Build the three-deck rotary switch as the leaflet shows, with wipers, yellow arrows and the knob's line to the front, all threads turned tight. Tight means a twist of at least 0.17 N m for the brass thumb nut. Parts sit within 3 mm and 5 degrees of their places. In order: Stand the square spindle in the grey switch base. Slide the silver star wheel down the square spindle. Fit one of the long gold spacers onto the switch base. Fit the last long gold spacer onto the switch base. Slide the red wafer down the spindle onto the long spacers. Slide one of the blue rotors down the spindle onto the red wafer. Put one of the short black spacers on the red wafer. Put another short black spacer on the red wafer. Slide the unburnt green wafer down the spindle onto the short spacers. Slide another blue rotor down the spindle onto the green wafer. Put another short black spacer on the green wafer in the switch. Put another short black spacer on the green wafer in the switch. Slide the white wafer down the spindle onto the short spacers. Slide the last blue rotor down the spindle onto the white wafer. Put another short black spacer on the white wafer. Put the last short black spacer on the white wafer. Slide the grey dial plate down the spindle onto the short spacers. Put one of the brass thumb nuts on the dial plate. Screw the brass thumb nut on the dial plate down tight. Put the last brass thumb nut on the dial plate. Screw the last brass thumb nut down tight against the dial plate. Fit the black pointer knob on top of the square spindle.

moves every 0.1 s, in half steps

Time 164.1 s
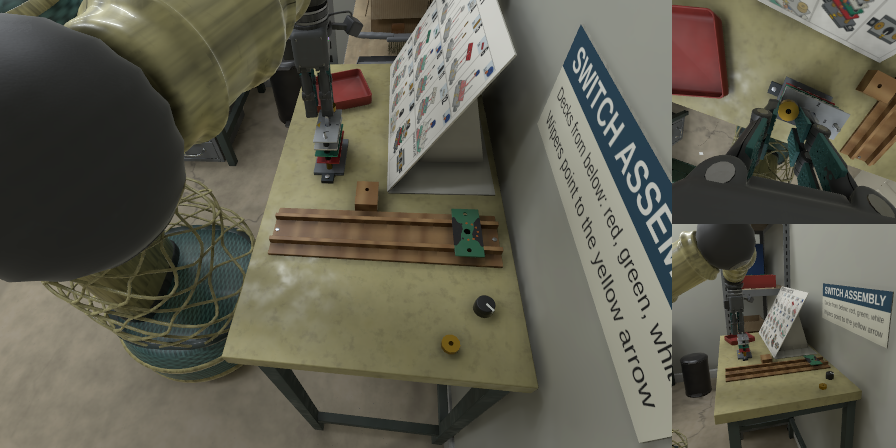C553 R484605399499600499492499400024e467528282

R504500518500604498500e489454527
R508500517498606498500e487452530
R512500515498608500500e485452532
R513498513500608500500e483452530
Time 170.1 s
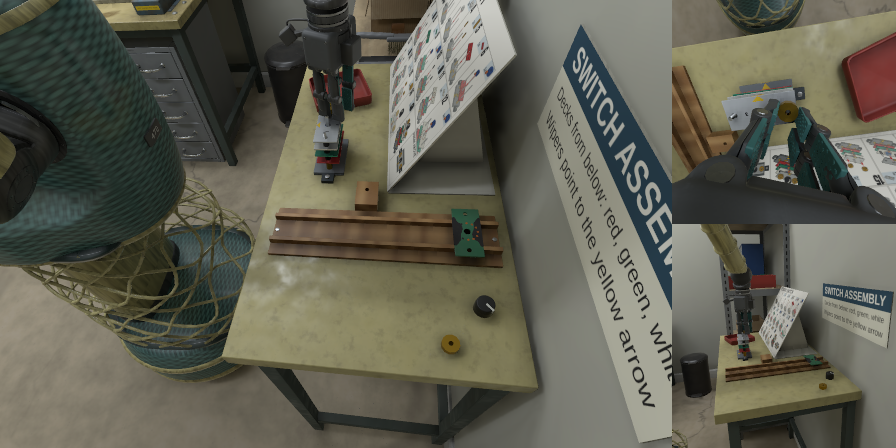C553 R492605396500600499550501587024e438479314

R506500513498438500506e531530472
R506500517500398500500e553554452
R502502516500384500500e554562446
R496502517500382500500e551562452
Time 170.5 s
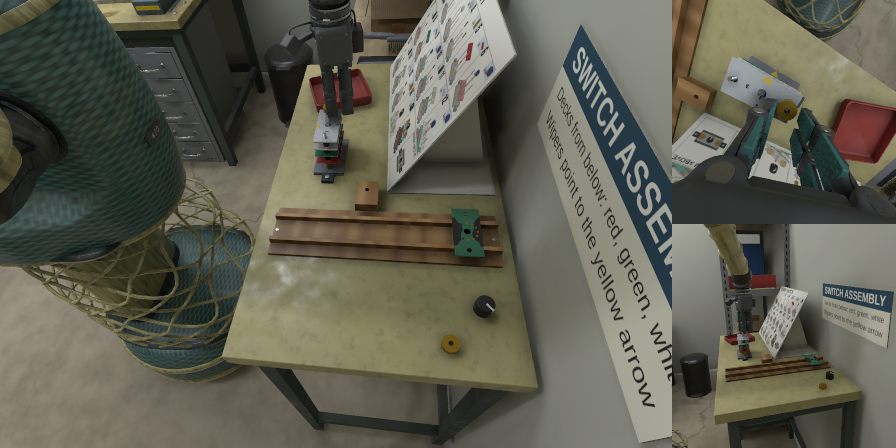C553 R493605399500600498477502597030e447489306

R492500517500384502500e546560459
R491500513500384502500e542558461
R487502511502382500500e538558464
R485500508502384500500e534558466
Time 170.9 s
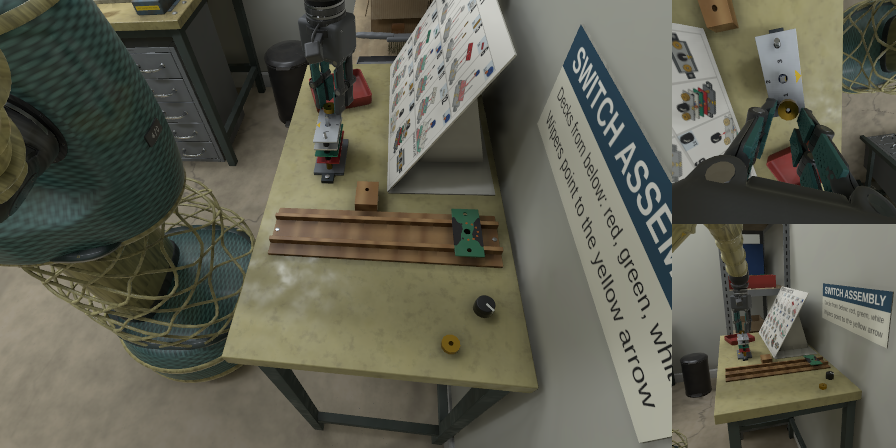C553 R491605402500600499410501543030e456502297

R485500506500386502500e531554470
R484500502500388502500e527552473
R484500498500390500500e523552471
R483500496502390500500e521550470
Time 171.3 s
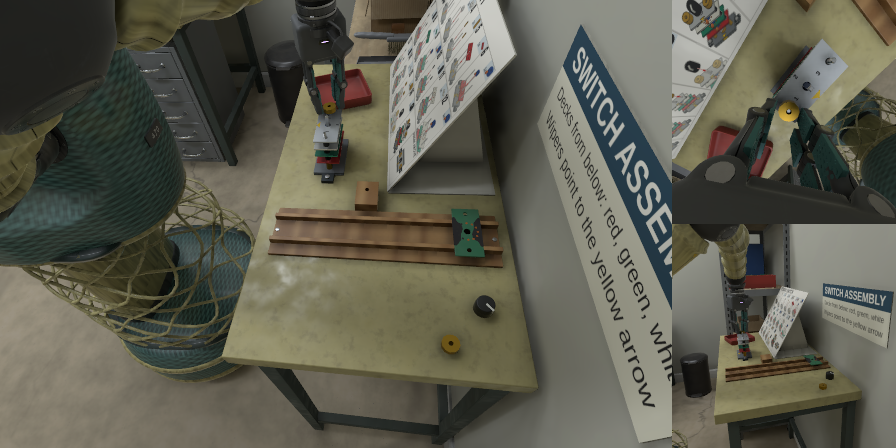C553 R487605402500600499408500461030e462513291

R485500494500392502500e519548472
R489500489500394502500e517548474
R493502489500394500500e515546472
R494500487500394500500e513546474
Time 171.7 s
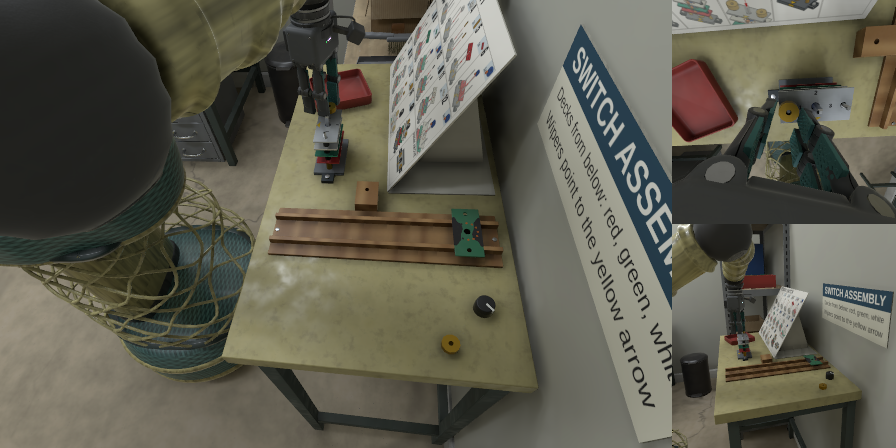C553 R485605400500600499466499406030e466524285

R496500486500396502500e509542475
R498500486500396502500e510542477
R501500488500418500500e508536481
R501502494500460500500e503518492
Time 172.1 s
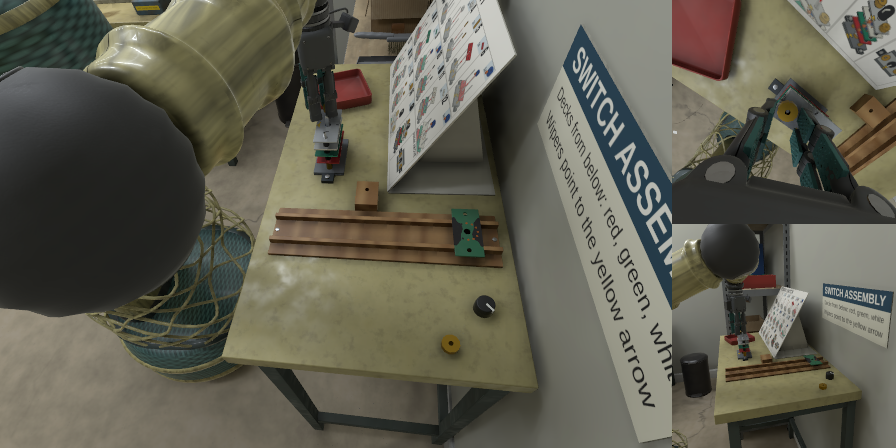C553 R485605397500600499528499404030e468533280

hold
R498498502500498500500
R498498500500500500500
R500500502500520500484
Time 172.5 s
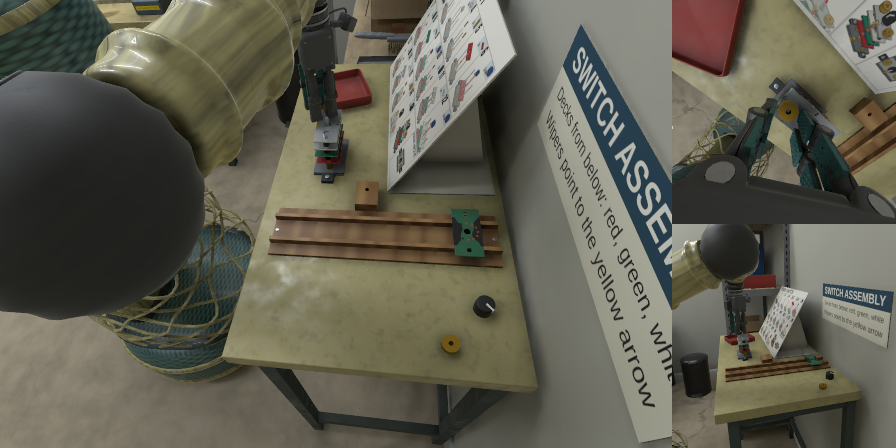C553 R485605397500600499533499406030e468533280

R499500510500560500500e495474513
R498500516500592500500e494464521
R502500516500604500500e491458525
R504500516498606500500e489456527
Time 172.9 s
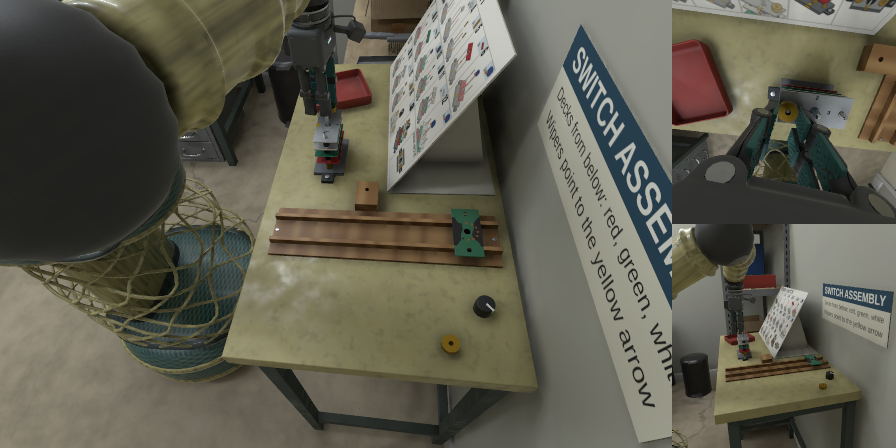C553 R485605399500600499473499404024e466526283

R508500515498606500500e489456527
R510500515498606498500e487452528
R511500513498606498500e483450530
R513500511500608498500e481450528
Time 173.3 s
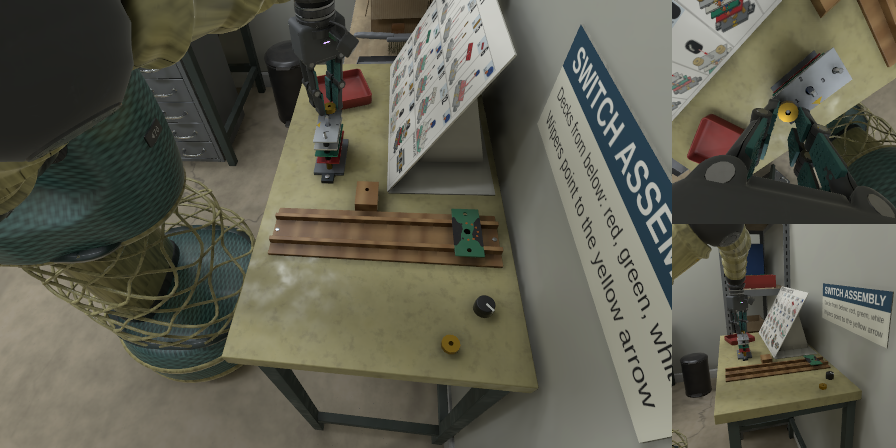C553 R487605402500600498412499453024e463516289

R515500506500610498500e479450528
R517500504500612500500e475448529
R516500500500612498500e471448529
R516500496498616498500e469446532
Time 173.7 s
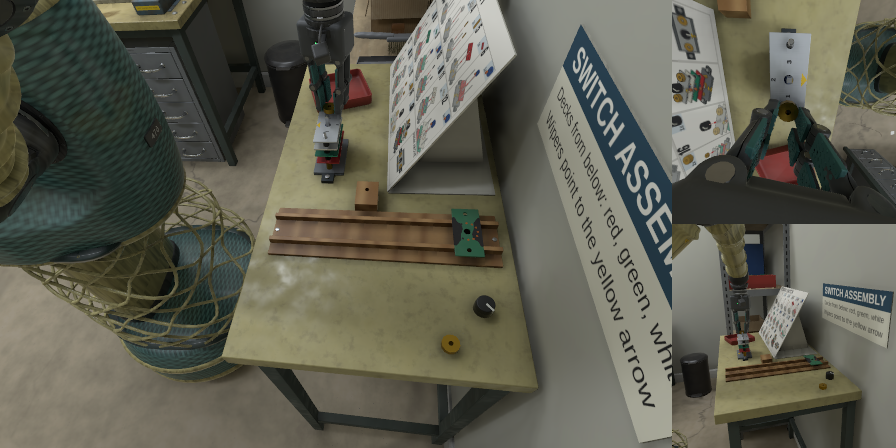C553 R491605402500600499411500545023e458505295

R513500494498616498500e466442534
R511500491500616498500e460440537
R507500489500616498500e456438539
R503498488498616498500e452438543
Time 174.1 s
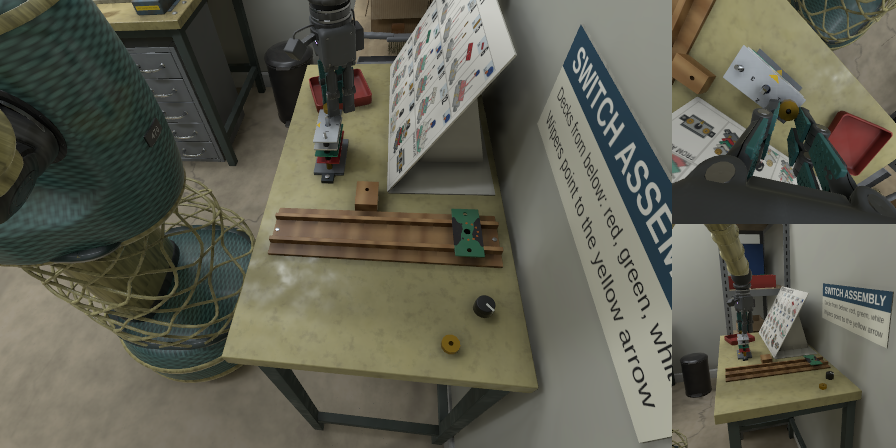C553 R493605399500600499479501598022e450493302

R498500486498618500500e449436552
R495500489498618500500e444436558
R495500492498590498500e455452551
R496498498498544500500e479476528
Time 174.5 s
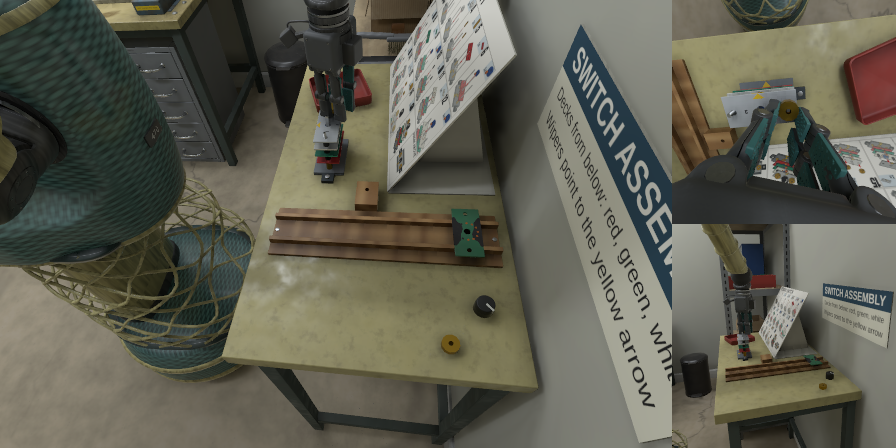C553 R493605396500600499550501586022e439481313

R501500508500484500510
R504500516500426500507e536538466
R502500520500394502500e553560448
R498500522502384502500e555564450
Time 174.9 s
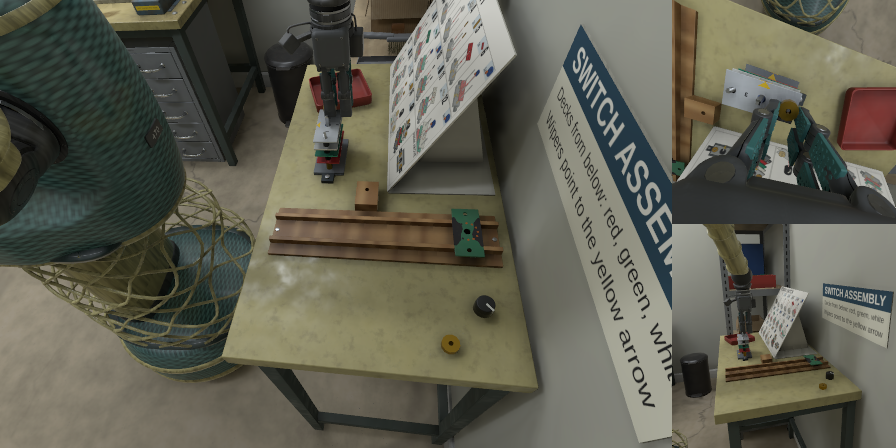C553 R493605398500600498496502600026e445487308

R494498521502380502500e551564452
R492500515502382502500e548562457
R491502513502384502500e542562461
R487500511500384500500e538560466
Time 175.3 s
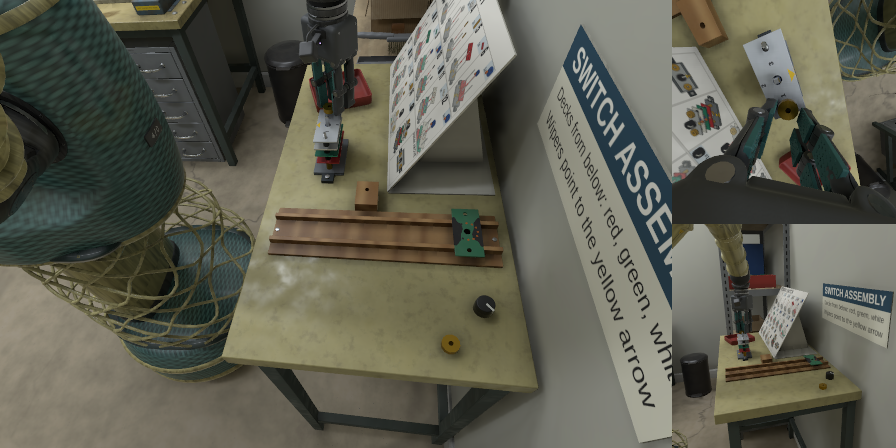C553 R492605401500600499426500567029e455500298

R483500508500384500500e533556468
R484500504502386500500e529552469
R484502500502390502500e525552471
R484500498500390502500e523552473
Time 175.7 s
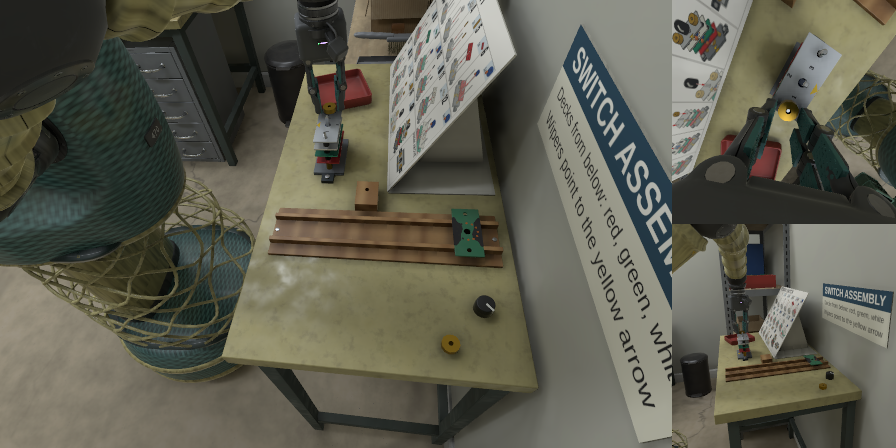C553 R488605402500600499403499477029e462512292

R485500496500390500500e521550474
R487500491500390500500e519548472
R489500489500392500500e515546472
R493500487500394502500e513546474
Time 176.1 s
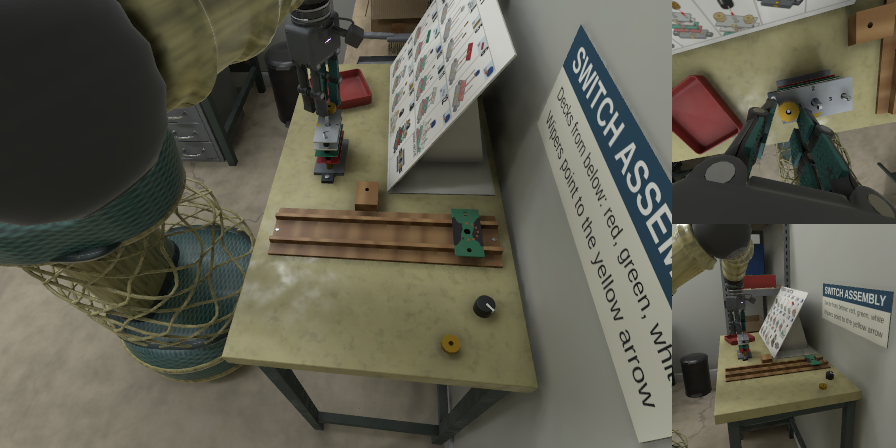C553 R486605401500600499443499418029e466522286

R494500487500396502500e511546475
R496502486502396500500e509544475
R498502486500398500500e510542479
R501500490500426500500e506530485
